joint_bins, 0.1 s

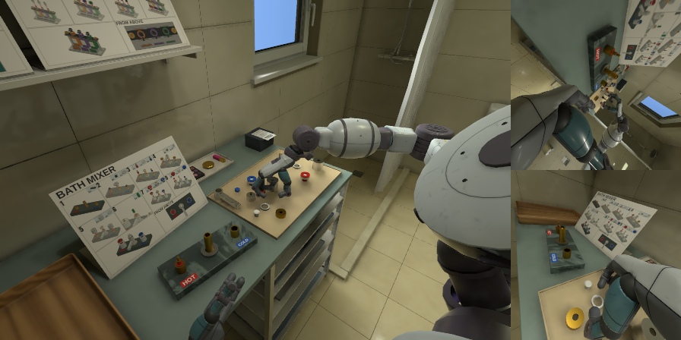R joints 115 65 -78 111 98 -55 6, 698 -210 869, -17 20 -97, 75 66 0, 27, tips 24 26 133, 25 91 135, 9 54 92. L joints 26 28 21 137 108 -71 114, 503 178 973, 7 -85 52, -45 44 78, 119, tips 21 14 152, 30 -130 154, 6 -130 154. Torso joints 288. Base. Camera 236 388 1504, 56 -61 -56, -75 -67 -1

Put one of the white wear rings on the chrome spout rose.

127 129 129 126 130 127 125 57 128 128 128 128 128 128 128 128 128 128 128 128 128 128 128 128 255 128 128 128 128 128 128 128 128 128 128 128 128 128
